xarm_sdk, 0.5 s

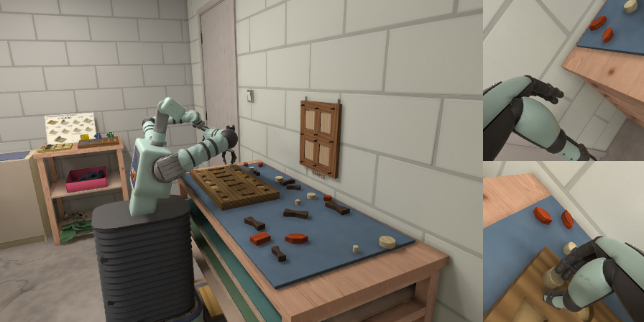R 509 140 80, 0 2 -100, 100 1 0, 26, tips 13 20 105, 18 58 105, 4 58 105. L 498 460 145, 0 -1 -100, -97 25 0, 81, tips 13 10 103, 18 -89 104, 3 -90 105. Base. Camera -101 -1505 568, 37 89 -27, 92 -40 -3
right.set_servo_cartesian([509.4, 139.8, 80.5, 179.9, -1.2, 90.3])
right.set_gripper_position(269)
right.move_thumb(13.3, 19.7, 104.6)
right.move_index(18.0, 57.9, 105.4)
right.move_middle(4.0, 57.9, 105.1)
left.set_servo_cartesian([497.6, 459.8, 145.1, 179.8, -0.4, -104.7])
left.set_gripper_position(850)
left.move_thumb(12.7, 10.4, 103.3)
left.move_index(17.8, -89.1, 104.3)
left.move_middle(3.4, -89.5, 105.2)
base.move(0.0, 0.0, 0.0)

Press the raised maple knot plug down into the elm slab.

right.set_servo_cartesian([509.4, 138.9, 62.1, 180.1, 0.0, 90.3])
right.set_gripper_position(272)
right.move_thumb(13.2, 19.9, 104.6)
right.move_index(18.0, 57.8, 105.5)
right.move_middle(3.0, 58.6, 104.9)
left.set_servo_cartesian([497.8, 459.7, 144.9, 179.8, -0.4, -104.7])
base.move(0.0, -0.1, 0.0)
